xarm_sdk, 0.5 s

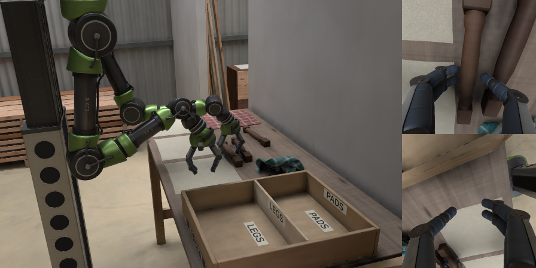R 397 -192 113, 0 0 -100, -96 26 0, 46, tips 0 -32 146, 12 31 146, -12 31 146. L 604 113 23, 0 0 -100, 100 -3 0, 42, tips 0 30 145, 12 -29 147, -12 -29 147. Base. Camera 100 -1339 685, 23 91 -35, 96 -26 -4
right.set_servo_cartesian([397.4, -191.6, 113.4, -179.9, 0.0, -105.2])
right.set_gripper_position(307)
right.move_thumb(0.0, -31.7, 145.5)
right.move_index(11.5, 30.9, 146.3)
right.move_middle(-11.5, 31.0, 146.3)
left.set_servo_cartesian([604.1, 112.6, 23.3, -179.9, 0.1, 88.5])
left.set_gripper_position(282)
left.move_thumb(0.0, 30.1, 145.4)
left.move_index(11.5, -28.8, 146.5)
left.move_middle(-11.5, -28.8, 146.5)
base.move(0.0, 0.0, 0.0)

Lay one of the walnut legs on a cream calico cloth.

right.set_servo_cartesian([397.3, -191.6, 113.2, -179.9, 0.0, -105.2])
right.set_gripper_position(309)
right.move_thumb(0.0, -31.6, 144.9)
right.move_index(11.5, 31.1, 146.3)
right.move_middle(-11.5, 31.1, 146.3)
left.set_servo_cartesian([603.8, 112.5, 21.0, -180.0, 0.2, 88.5])
left.set_gripper_position(220)
left.move_thumb(0.0, 25.1, 145.4)
left.move_index(11.5, -23.8, 146.5)
left.move_middle(-11.5, -23.8, 146.5)
base.move(0.0, -0.1, 0.0)
